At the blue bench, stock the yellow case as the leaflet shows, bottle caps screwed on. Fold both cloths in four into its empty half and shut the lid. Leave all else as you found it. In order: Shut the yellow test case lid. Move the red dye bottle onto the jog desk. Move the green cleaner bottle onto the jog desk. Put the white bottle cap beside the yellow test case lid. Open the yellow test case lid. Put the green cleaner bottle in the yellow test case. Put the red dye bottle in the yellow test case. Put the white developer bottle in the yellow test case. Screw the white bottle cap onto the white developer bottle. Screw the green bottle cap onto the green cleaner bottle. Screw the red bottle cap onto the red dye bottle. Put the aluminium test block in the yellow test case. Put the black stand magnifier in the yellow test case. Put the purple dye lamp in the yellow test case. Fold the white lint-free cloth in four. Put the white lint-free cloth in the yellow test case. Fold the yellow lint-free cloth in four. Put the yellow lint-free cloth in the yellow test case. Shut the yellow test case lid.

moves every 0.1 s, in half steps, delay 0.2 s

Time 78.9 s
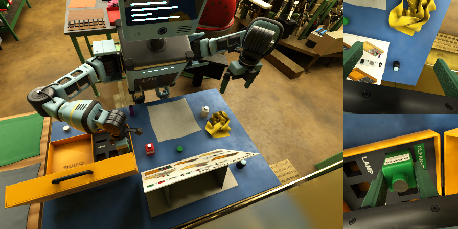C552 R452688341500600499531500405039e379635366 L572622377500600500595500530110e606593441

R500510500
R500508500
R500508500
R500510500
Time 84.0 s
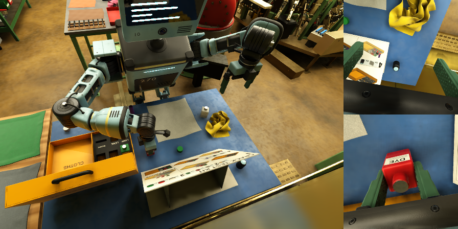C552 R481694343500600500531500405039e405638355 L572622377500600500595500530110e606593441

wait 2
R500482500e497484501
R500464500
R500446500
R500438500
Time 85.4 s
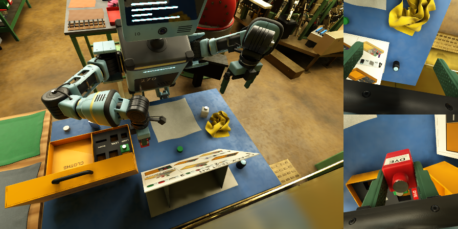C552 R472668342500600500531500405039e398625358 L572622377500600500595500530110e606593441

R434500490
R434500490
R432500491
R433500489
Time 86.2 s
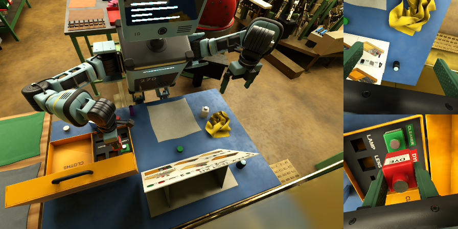C552 R443668337501600500531500405039e374629369 L572622377500600500595500530110e606593441

R481558498
R494562499
R500554500
R502536501
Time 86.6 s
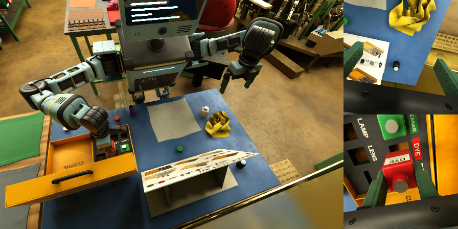C552 R438680337500600500531500405039e370633372 L572622377500600500595500530110e606593441

R500518500
hold
R500500500
hold
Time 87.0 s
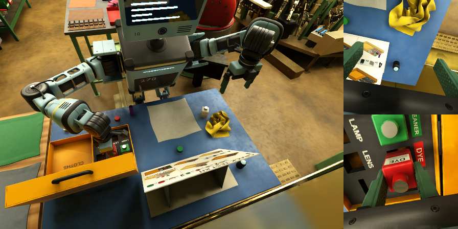C552 R438685337500600500531500405039e370635372 L572622377500600500595500530110e606593441

hold
R502502501
R502504501499502502500
R502506501
hold
R500506500
R500508500
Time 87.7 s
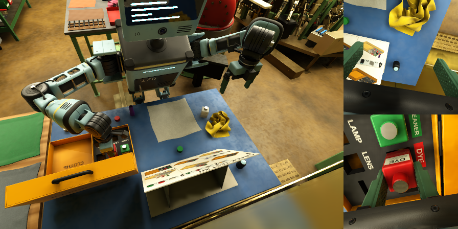C552 R439686337500600500530500405039e370636372 L572622377500600500595500530110e606593441

R500508500
R500508500
R500508500
R500508500
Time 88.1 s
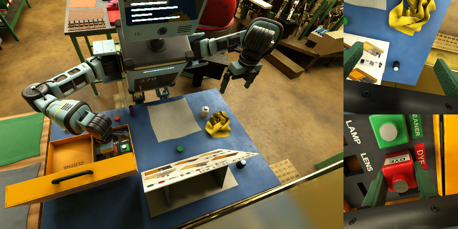C552 R439688337500600500530500405039e370636372 L572622377500600500595500530110e606593441

R500510500
R500510500
R500508500
R500508500
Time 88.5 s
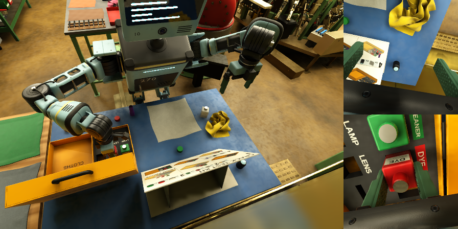C552 R439690337500600500530500405039e370637372 L572622377500600500595500530110e606593441

R499510502
R499510502
R500508500
R500500500
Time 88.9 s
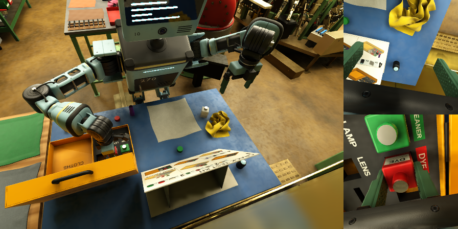C552 R438692337500600499530500405039e370638372 L572622377500600500595500530110e606593441

hold
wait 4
R500500500500500500513
hold
hold
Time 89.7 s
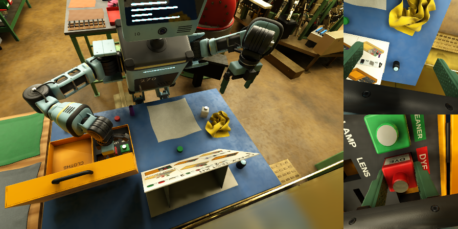C552 R438692337500600500530500405046e370638372 L572622377500600500595500530110e606593441

hold
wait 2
R500490500 L494518513500506500496
R500480500 L488538525500514500490
R500470500 L485554537500520500500
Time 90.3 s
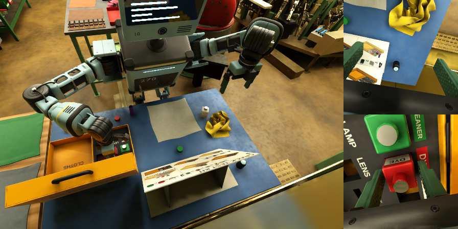C552 R438691337500600500530500405052e370638372 L571623378500600500596500528106e607594441

R500464500 L482562544500524500493
R500462500 L481568546500526500500
R500462500502500501503 L481568546502526501494e524526524
R499462502 L480568548502526501500e523534517
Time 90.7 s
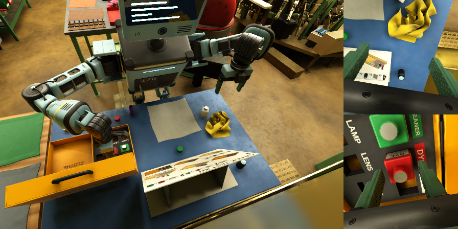C552 R438685337500600499530500405052e370635372 L568634386500600499599500514093e613601446

R499464506 L480568548500526500493e525546512
R498466510 L481568546500526500500
R495466515 L481568546502524501495
R493468519 L482572538502520501500
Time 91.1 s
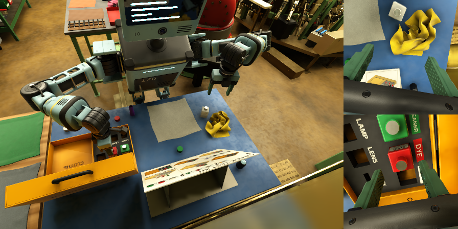C552 R438676338499600500530500405055e370633372 L563652398500600499600500491080e618609449

R492472523500500500504 L487578529500516500500
R491474524 L494582517500510500500e510532502
R491474524 L498580508500504500497e507528499
R493478519 L499566502
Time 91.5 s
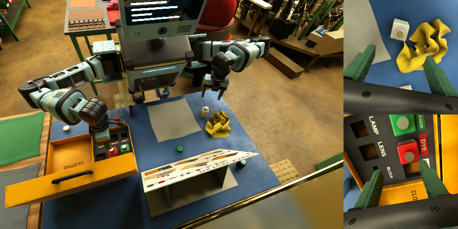C552 R436669343500600500530500405059e368631374 L560669405500600500598500479075e621616451

R496486514 L500548500
R498494508 L500526500
R499498502
hold
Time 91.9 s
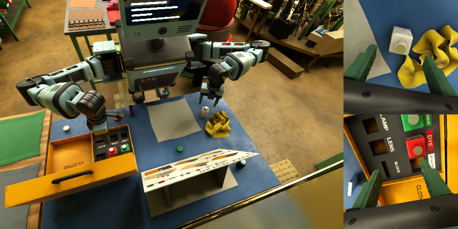C552 R435666346500600500530500405059e367630376 L560679405500600500598500479072e622621450

hold
L501510498500500500497
L501524498
L501536498502500501495
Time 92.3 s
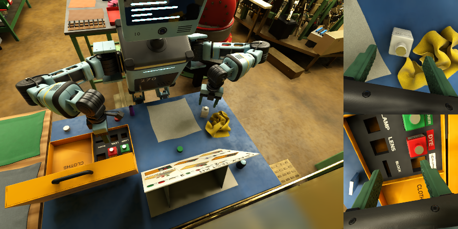C552 R435666346499600500530500405059e367630376 L560681405500600500598500479069e622621450

L501540498502498501490
L501542498
L498542499498500499497
L500536500e502512496
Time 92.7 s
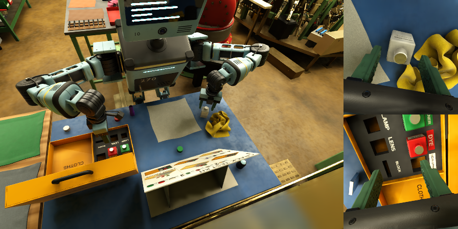C552 R435666346499600500530500405059e367630376 L560689405500600501598500480059e622625448

L501524498499500502500e500502500
L501512498e498500499
Le500504500
hold
